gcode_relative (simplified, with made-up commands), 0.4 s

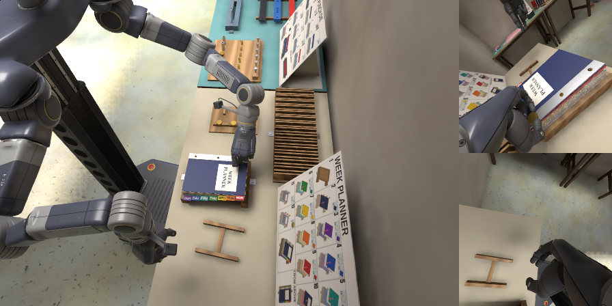R 442 -365 187, 20 54 -82, -28 -77 -57, 29, tips 14 25 124, 23 68 126, 7 69 125, -10 40 66, -22 39 59. L 539 -10 88, 0 0 -100, -5 100 0, 7, tips 19 -32 107, 18 -62 108, 7 -45 63, -10 -42 56, -22 -41 51. Base. Camera 695 -528 956, -19 52 -84, 96 28 -5

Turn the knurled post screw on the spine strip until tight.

T1 G91 G1 X0.7 Y-0.2 Z-0.4 A0.0 B0.0 C0.0 S28.7
T2 G91 G1 X0.2 Y0.2 Z-0.7 A0.0 B0.0 C0.0 S9.6
T2 M100 (thumb) 0.5 22.3 11.8
T2 M100 (index) -2.6 -20.8 10.8
T2 M100 (little) -0.4 1.1 1.3
